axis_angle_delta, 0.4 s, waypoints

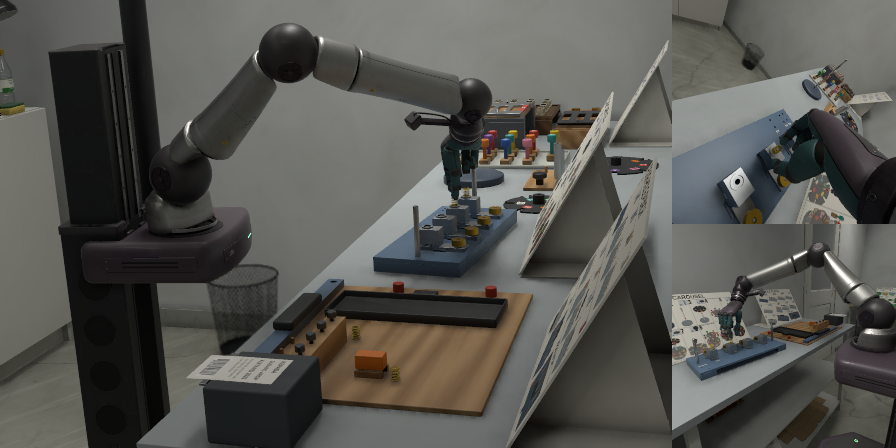R 552 186 111, -2 11 -99, -25 96 12, 13, tips 15 27 125, 15 67 126, 6 43 72, -10 41 66, -22 40 59. Base. Camera 717 -1793 568, -19 95 -25, 98 18 -6

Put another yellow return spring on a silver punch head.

position: -0.8 -17.6 1.4; rotation: -0.03 0.02 -1.00 20.4; gripper: 1.3; thumb: 0.0 0.0 0.0; index: 0.0 0.0 0.0; middle: 0.0 0.0 0.1; ring: 0.0 -0.1 0.0; little: 0.1 -0.1 0.1
base: 0.0 0.0 0.0
